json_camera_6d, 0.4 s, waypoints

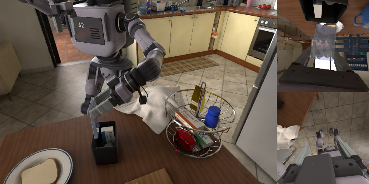R -341 -297 812, 2 83 55, -91 -21 35, 94. L -137 47 550, -82 56 13, 14 41 -90, 74. Camera 568, -2 -83 -55
{"right": {"position": [-0.341, -0.297, 0.812], "rotation": [-0.407, 0.511, -0.757, -0.913, -0.206, 0.352], "gripper": 0.094}, "left": {"position": [-0.137, 0.047, 0.550], "rotation": [0.557, 0.719, 0.415, 0.137, 0.413, -0.900], "gripper": 0.074}}

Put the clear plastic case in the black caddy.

{"right": {"position": [-0.341, -0.297, 0.812], "rotation": [-0.407, 0.511, -0.757, -0.913, -0.206, 0.351], "gripper": 0.094}, "left": {"position": [-0.138, 0.103, 0.587], "rotation": [0.559, 0.720, 0.412, 0.135, 0.411, -0.902], "gripper": 0.064}}
